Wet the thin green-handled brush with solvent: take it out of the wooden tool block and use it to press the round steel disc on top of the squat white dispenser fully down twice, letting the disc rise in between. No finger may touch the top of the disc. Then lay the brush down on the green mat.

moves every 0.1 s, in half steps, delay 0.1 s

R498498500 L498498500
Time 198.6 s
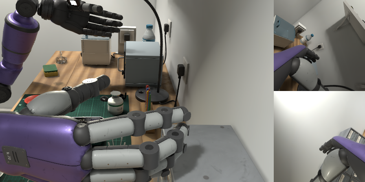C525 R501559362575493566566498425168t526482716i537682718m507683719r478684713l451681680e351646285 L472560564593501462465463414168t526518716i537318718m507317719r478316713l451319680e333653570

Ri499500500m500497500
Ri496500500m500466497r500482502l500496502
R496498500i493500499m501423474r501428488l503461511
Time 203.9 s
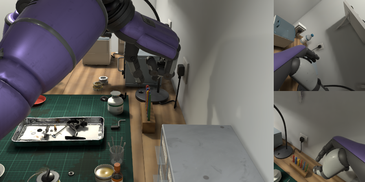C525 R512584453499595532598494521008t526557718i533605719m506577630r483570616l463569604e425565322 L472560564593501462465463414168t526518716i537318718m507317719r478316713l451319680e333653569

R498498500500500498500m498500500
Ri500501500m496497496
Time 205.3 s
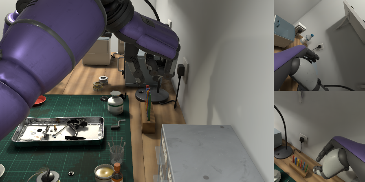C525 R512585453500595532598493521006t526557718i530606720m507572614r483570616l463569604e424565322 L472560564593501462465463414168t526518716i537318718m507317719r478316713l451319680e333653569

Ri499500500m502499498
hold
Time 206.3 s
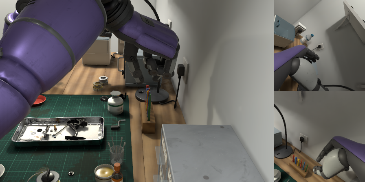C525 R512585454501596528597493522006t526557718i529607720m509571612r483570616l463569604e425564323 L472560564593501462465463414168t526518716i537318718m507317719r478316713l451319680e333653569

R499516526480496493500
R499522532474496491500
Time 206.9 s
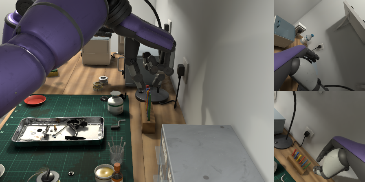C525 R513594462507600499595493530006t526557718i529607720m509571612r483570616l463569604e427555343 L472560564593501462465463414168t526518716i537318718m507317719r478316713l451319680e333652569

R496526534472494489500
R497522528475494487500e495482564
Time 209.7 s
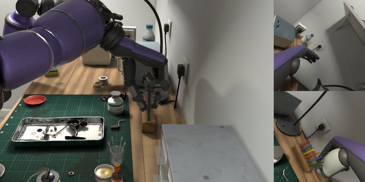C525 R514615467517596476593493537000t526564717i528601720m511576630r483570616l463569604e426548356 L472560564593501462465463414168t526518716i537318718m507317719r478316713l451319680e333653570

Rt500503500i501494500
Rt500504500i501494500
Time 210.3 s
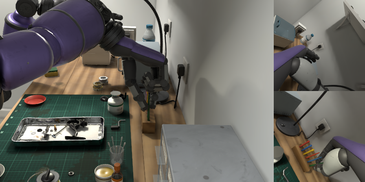C525 R514615467517596476593493537000t526566717i529595719m511576628r483570614l462569603e426548356 L472560564593501462465463414168t526518716i537318718m507317719r478316713l451319680e333653570

Rt503524491i504478491m500499494r500500495l502501496
Rm500500494r500500495l501501496
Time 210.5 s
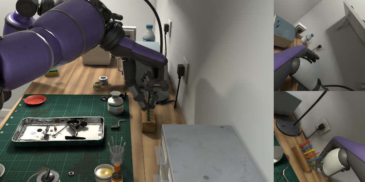C525 R514615467517596476593493537000t525568717i529594719m511575623r483570610l463570599e426548356 L472560564593501462465463414168t526518716i537318718m507317719r478316713l451319680e333653570

Rm500500494r500501495l501501496
Rm500500495r500501495l501501496
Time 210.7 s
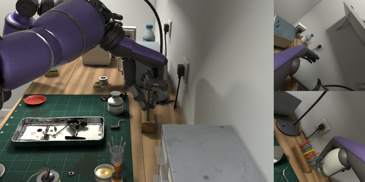C525 R514615467517596476593493537000t525568717i529594719m511576619r483571606l463570596e426548356 L472560564593501462465463414168t526518716i537318718m507317719r478316713l451319680e333653570

Rm500500495r499501495l500501496
Rm500500495r499501495l500501496
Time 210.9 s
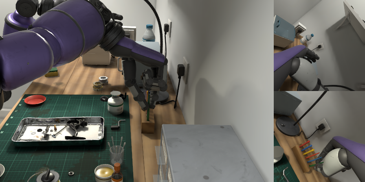C525 R514615467517596476593493537000t525568717i529594719m511576616r483571603l463571593e426548356 L472560564593501462465463414168t526518716i537318718m507317719r478316713l451319680e333653570

Rm500501495r499501495l500501496
hold
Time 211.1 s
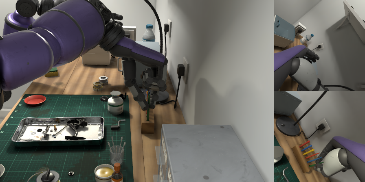C525 R514615467517596476593493537000t525568717i529594719m511577613r483572600l462572591e426548356 L472560564593501462465463414168t526518716i537318718m507317719r478316713l451319680e333653570

Rt505522492m500502497r500502497l500502498
hold
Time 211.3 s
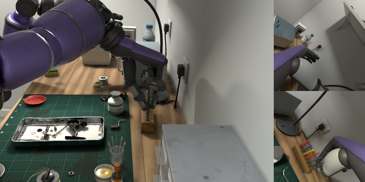C525 R514615467517596476593493537000t525568717i529594719m511577612r483572599l462573590e426548356 L472560564593501462465463414168t526518716i537318718m507317719r478316713l451319680e333653570

Rm500502498r500503499
hold
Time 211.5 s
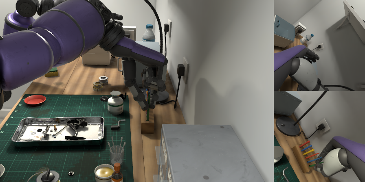C525 R514615467517596476593493537000t525568717i529594719m511579610r483574598l462574589e426548356 L472560564593501462465463414168t526518716i537318718m507317719r478316713l451319680e333653570

hold
Rm499500505r499501499
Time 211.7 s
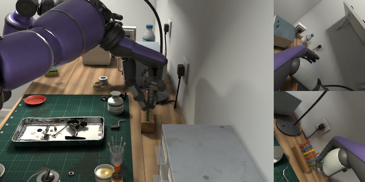C525 R514615467517596476593493537000t525568717i529594719m511579610r483575598l462574589e426548356 L472560564593501462465463414168t526518716i537318718m507317719r478316713l451319680e333653570

hold
Rm500500505
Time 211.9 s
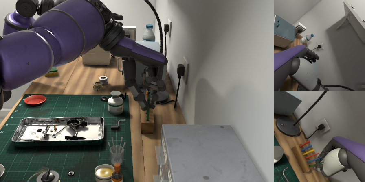C525 R514615467517596476593493537000t525568716i529594719m511579614r482575598l461574589e426548356 L472560564593501462465463414168t526518716i537318718m507317719r478316713l451319680e333653570

Rm500500505
Rm500500505
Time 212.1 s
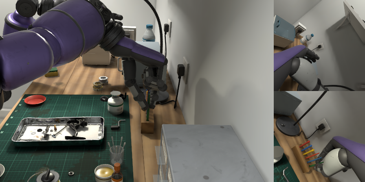C525 R514615467517596476593493537000t525568716i529594719m511579617r482575598l461574589e426548356 L472560564593501462465463414168t526518716i537318718m507317719r478316713l451319680e333653570

Rm500500505
Rm500500505
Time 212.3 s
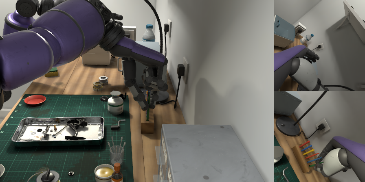C525 R514615467517596476593493537000t525568716i529594719m511579620r482575598l461574589e426548356 L472560564593501462465463414168t526518716i537318718m507317719r478316713l451319680e333653570

Rm500501506
hold
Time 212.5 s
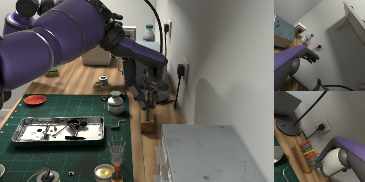C525 R514615467517596476593493537000t525568716i529594719m511579624r482575598l461574589e426548356 L472560564593501462465463414168t526518716i537318718m507317719r478316713l451319680e333653570

hold
Rm499496501
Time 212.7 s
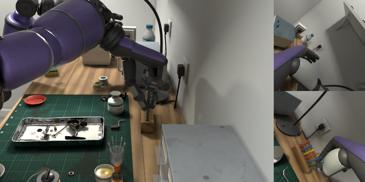C525 R514615467517596476593493537000t525568716i529594719m511580626r482575598l461574589e426548356 L472560564593501462465463414168t526518716i537318718m507317719r478316713l451319680e333653570

Rm499497502
hold
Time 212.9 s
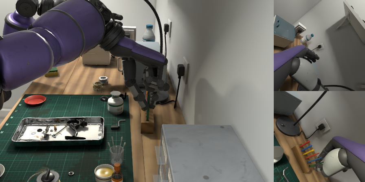C525 R514615467517596476593493537000t525568716i529594719m510577627r482575598l461574589e426548356 L472560564593501462465463414168t526518716i537318718m507317719r478316713l451319680e333653570

Rm500499503
Rm500498503
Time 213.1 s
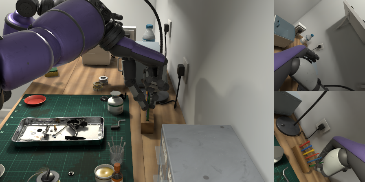C525 R514615467517596476593493537000t525568716i529594719m510576629r482575598l461574589e426548356 L472560564593501462465463414168t526518716i537318718m507317719r478316713l451319680e333653570

hold
Rm500498503
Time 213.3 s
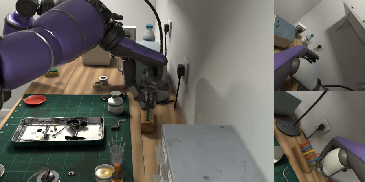C525 R514615467517596476593493537000t525568716i529594719m510575630r482575598l461574589e426548356 L472560564593501462465463414168t526518716i537318718m507317719r478316713l451319680e333653570

hold
hold
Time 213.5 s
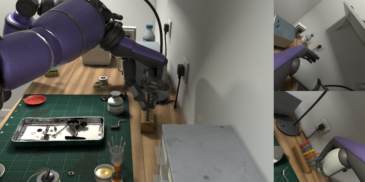C525 R514615467517596476593493537000t525568716i529594719m510574632r482575598l461574589e426548356 L472560564593501462465463414168t526518716i537318718m507317719r478316713l451319680e333653570

Rm500497501
Rm500497501
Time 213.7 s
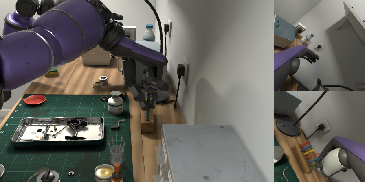C525 R514615467517596476593493537000t525568716i529594719m510572633r482575598l461574589e426548356 L472560564593501462465463414168t526518716i537318718m507317719r478316713l451319680e333653570

Rm500498502
Rm500498503
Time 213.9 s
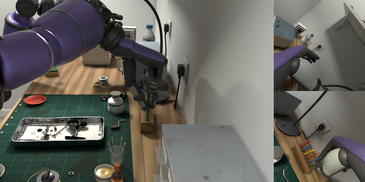C525 R514615467517596476593493537000t525568716i529594719m510571635r482575598l461574589e426548356 L472560564593501462465463414168t526518716i537318718m507317719r478316713l451319680e333653570

hold
Rm500498503
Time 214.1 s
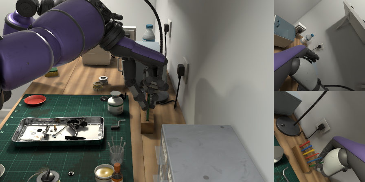C525 R514615467517596476593493537000t525568716i529594719m510570637r482575598l461574589e426548356 L472560564593501462465463414168t526518716i537318718m507317719r478316713l451319680e333653570

hold
hold
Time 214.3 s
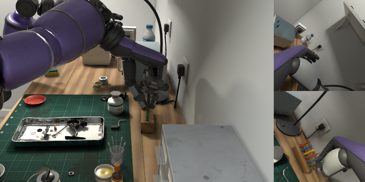C525 R514615467517596476593493537000t525568716i529594719m510569638r482575598l461574589e426548356 L472560564593501462465463414168t526518716i537318718m507317719r478316713l451319680e333653570

hold
Rm500495499
